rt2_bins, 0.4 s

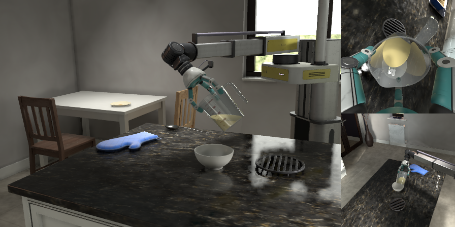R 730 512 252, -48 49 -72, 67 74 6, 109, tips 0 -62 147, 56 34 147, -50 31 147. Camera 1269 1739 509, -28 -93 -23, -96 29 -3

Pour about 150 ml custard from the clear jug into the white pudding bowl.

0 111 185 141 142 141 130 86 128 128 128 128 128 128 128 128 128
